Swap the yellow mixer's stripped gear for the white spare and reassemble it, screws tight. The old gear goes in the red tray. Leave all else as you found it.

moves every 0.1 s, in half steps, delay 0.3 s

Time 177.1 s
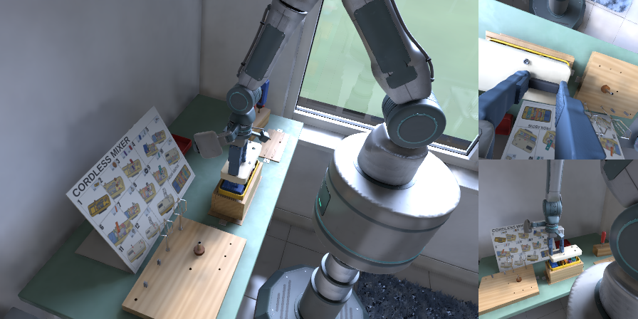C541 R509674436499600494468493405048e548522434

hold
R502498500
hold
hold
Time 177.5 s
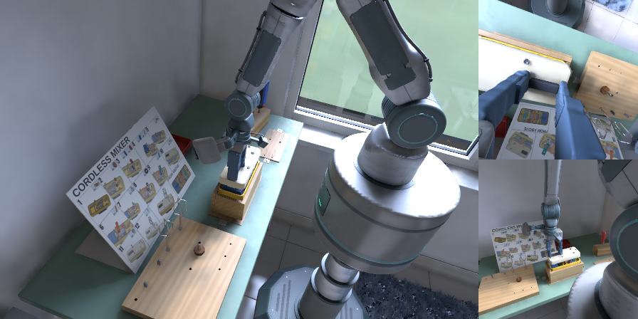C541 R509676435498600493468493405048e546523434

R502502500
R502508500
R502510500
R502508500
R502506500
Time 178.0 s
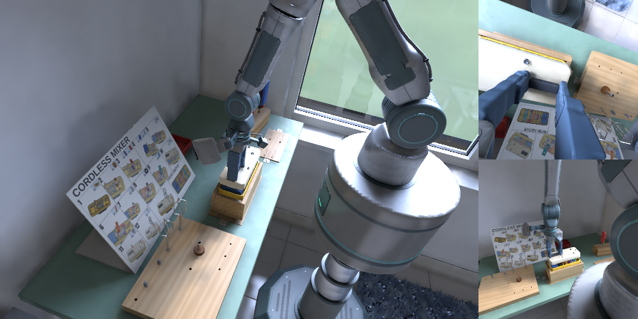C541 R509677435498600493468493405048e545524434

R502508500
R502506500
R502504500
R502504500
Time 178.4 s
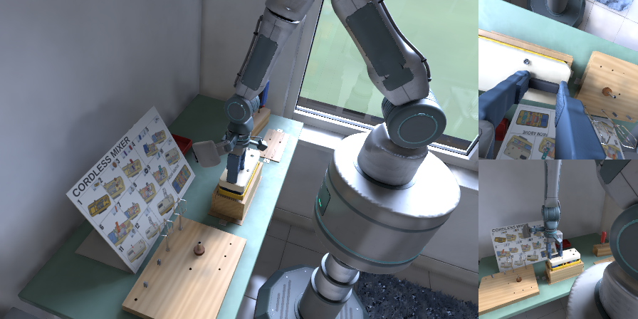C541 R509680435498600493468493405048e543526434

R502506500
R502506500
R502506500
R502506500
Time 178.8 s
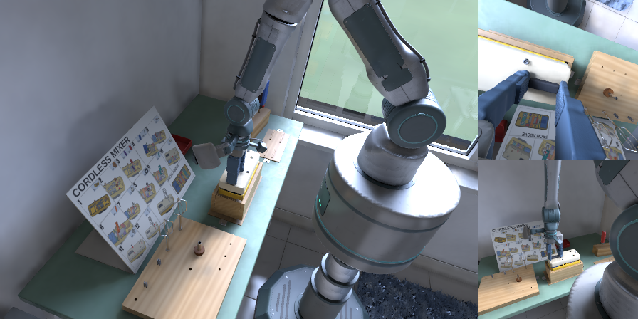C541 R509681435499600493468493405048e542527434

R500508500
R500498500
hold
hold
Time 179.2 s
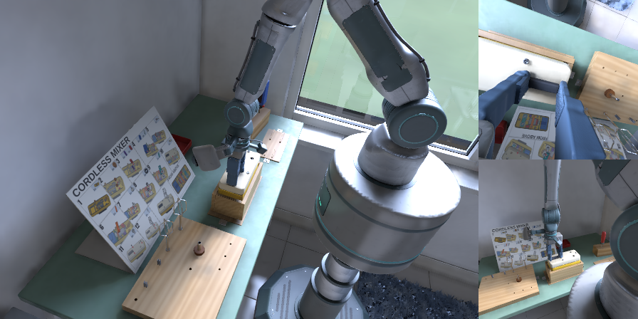C541 R509682435499600494468494405048e541528434

hold
hold
hold
R502482500
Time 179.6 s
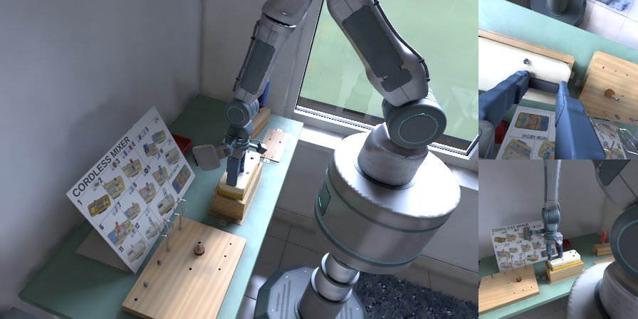C541 R509682435499600494468494405048e542528434

R502468500
R504458500
R504458502
R506468512
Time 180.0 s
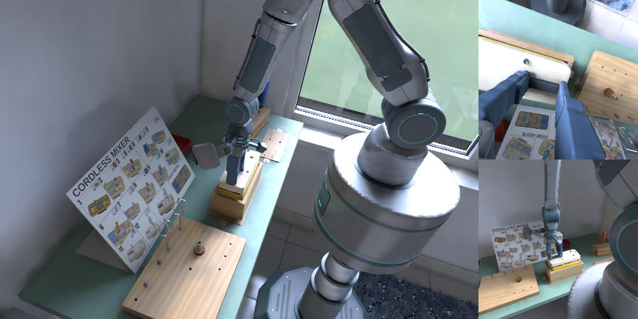C541 R509679435498600493468493405048e544525434

R509484524
R509494526
R506496520
R506496510
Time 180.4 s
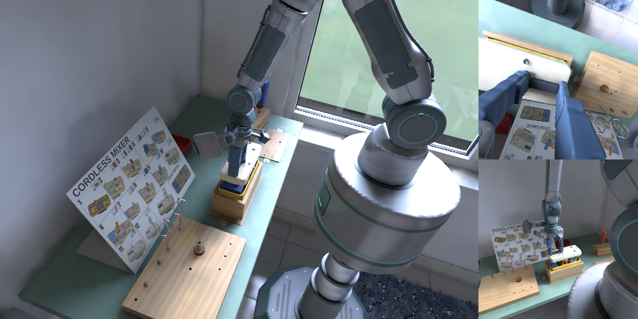C541 R510672438498600493468493405048e549521435

hold
R502498500
hold
hold
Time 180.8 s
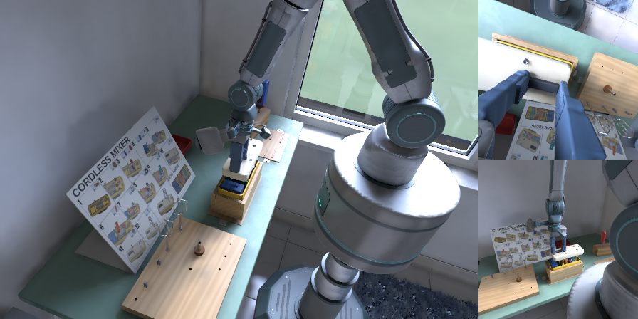C541 R511672441498600493468493405048e550521437

hold
hold
hold
hold
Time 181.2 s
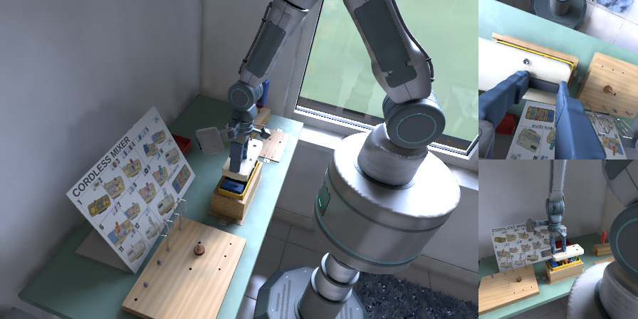C541 R510672441498600493468493405048e550521437

R498500488
R493502478
R493506474
R495510478500500502500
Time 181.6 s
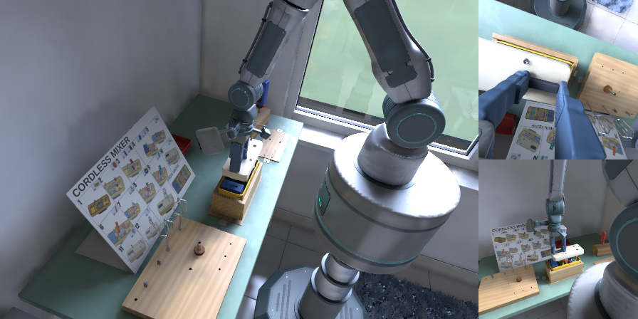C541 R510672440498600493468493405048e549521436

R500512488
R502512498
hold
R502500500
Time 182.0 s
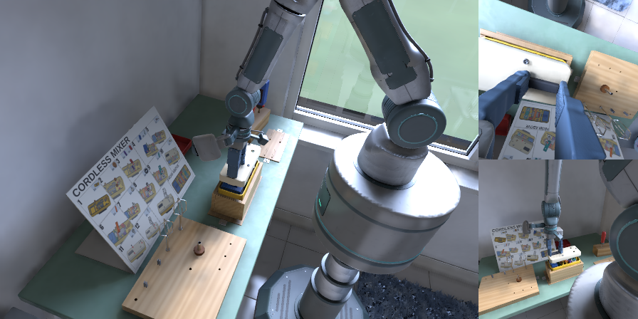C541 R509675435498600493468493405048e547523434

hold
hold
hold
R502502500
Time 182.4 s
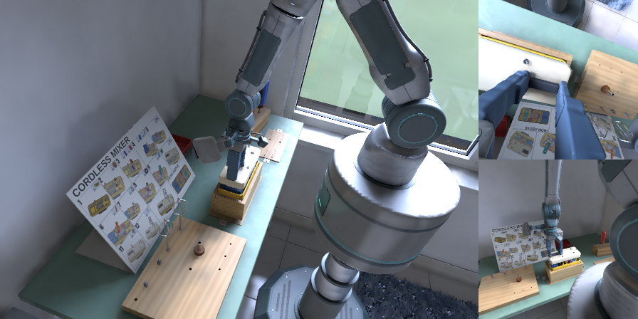C541 R509676435498600493468493406048e546523434

R502506500
R502510500
R502510500
R502508500
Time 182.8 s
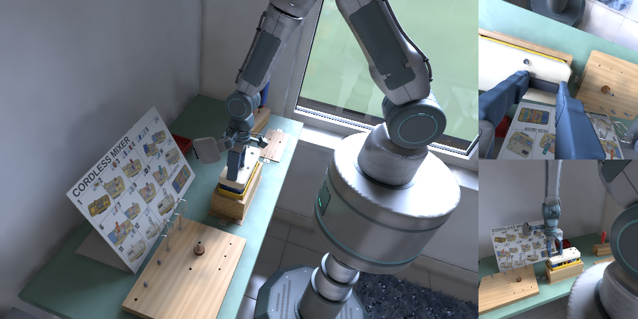C541 R509677435498600493468493405048e545524434

R502506500
R502506500
R502504500
R502504500
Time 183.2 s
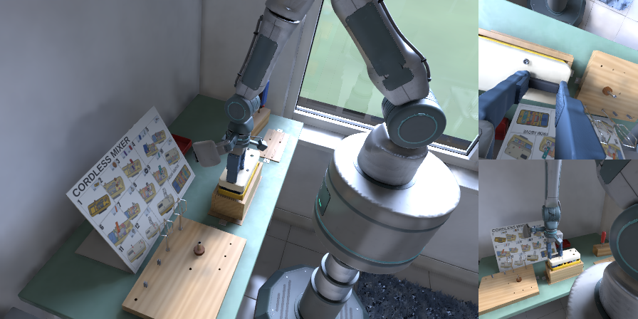C541 R509679435498600493468493405048e544526434

R502506500
R502508500
R502508500
R502498500500500500500
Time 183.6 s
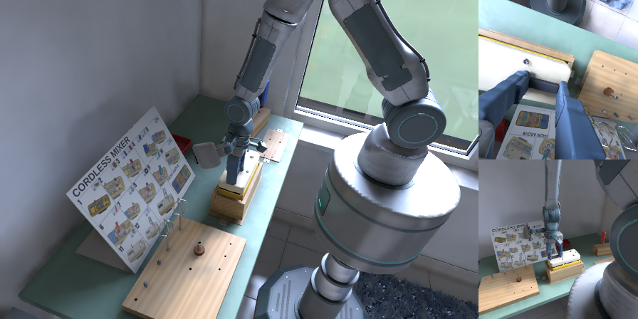C541 R509681435498600494468493405048e542527434

hold
hold
R502496500498500500500
hold
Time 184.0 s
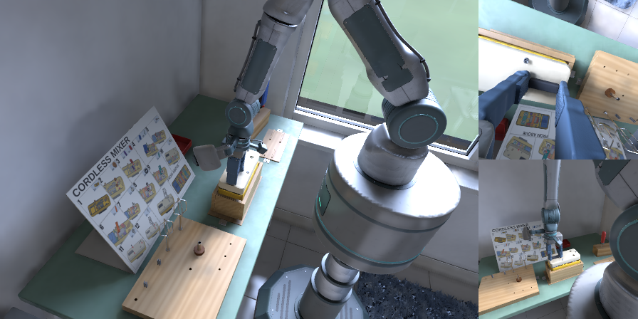C541 R509681435497600494468494405048e542527434

hold
hold
hold
hold
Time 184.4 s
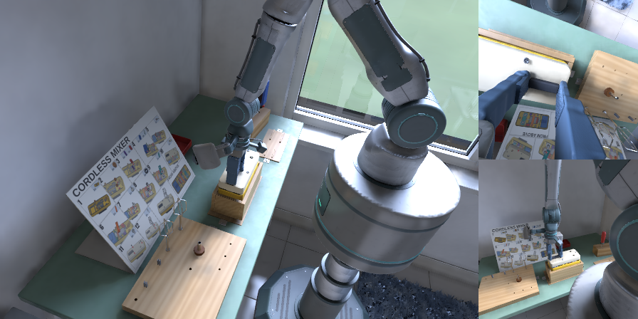C541 R509681435498600493468493405048e542527435

R502496500
R502484500
R502470500
R504462500
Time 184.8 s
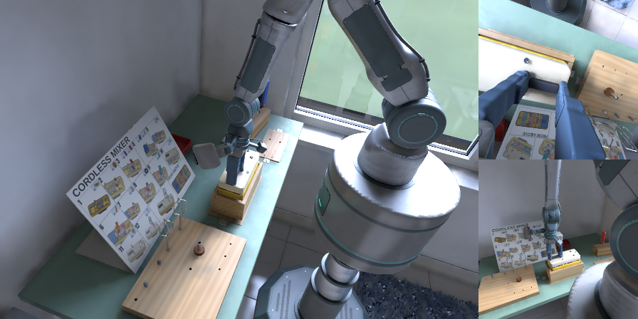C541 R509681435498600493468493405048e542527435

R504460502
R506472514
R511484524
R511494524
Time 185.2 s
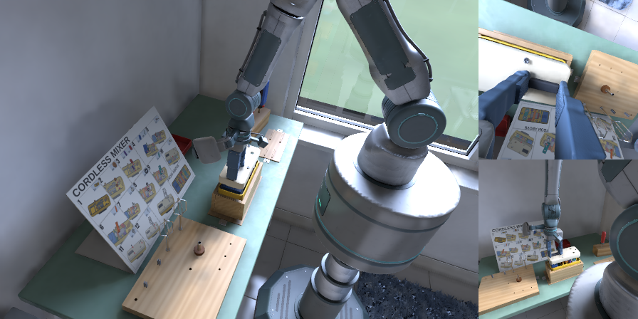C541 R509674436497600493468493405048e548522434

R508496520
hold
hold
R502498500
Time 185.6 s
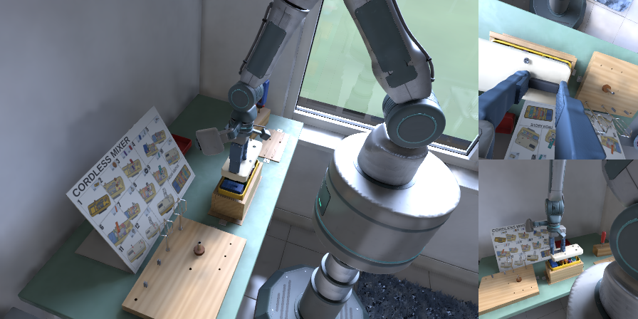C541 R510672440497600493468493405048e550521437

hold
hold
hold
hold
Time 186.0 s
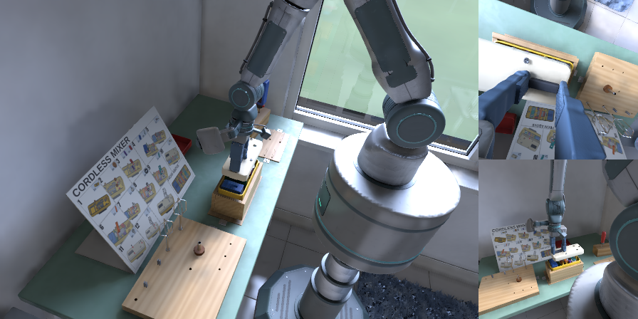C541 R510672441498600493468493405048e550521437

hold
hold
hold
hold
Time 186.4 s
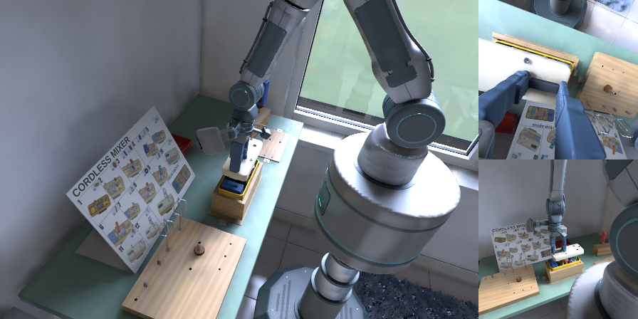C541 R510672441498600493468493405048e550521437

hold
R500500488500500498500
R497502476498500498500
R497506472498500498500
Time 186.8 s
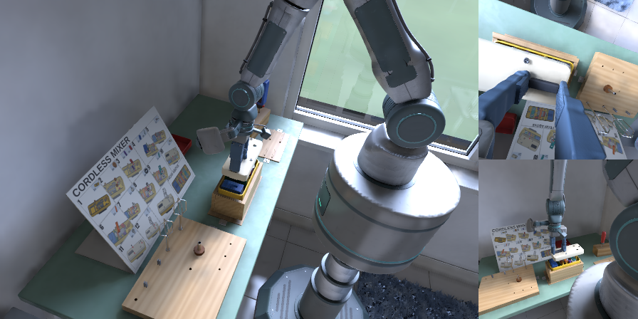C541 R510672441498600493468493405048e550521437

R497510476498500498500
R500512486
R500512496
R502506500
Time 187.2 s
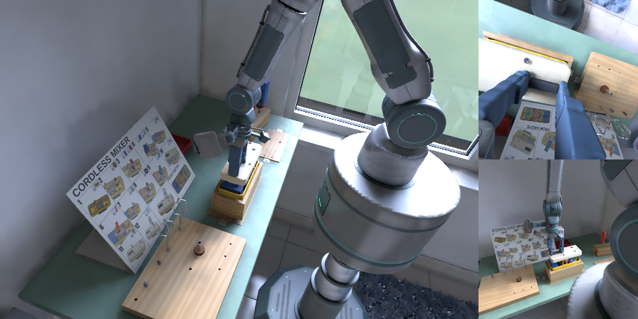C541 R509674436499600492468492406048e547522434

hold
hold
hold
R502500500
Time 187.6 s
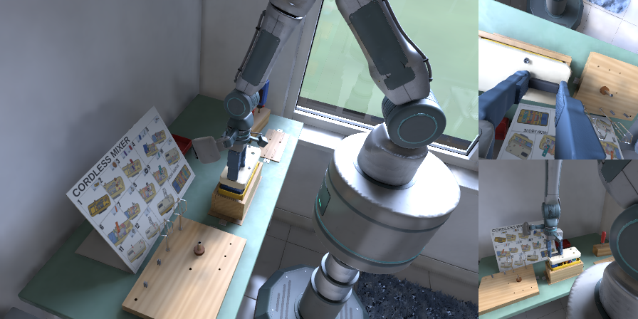C541 R509676435499600492468492406048e546524434

R502504500
R500508500
R500510500
R502496498
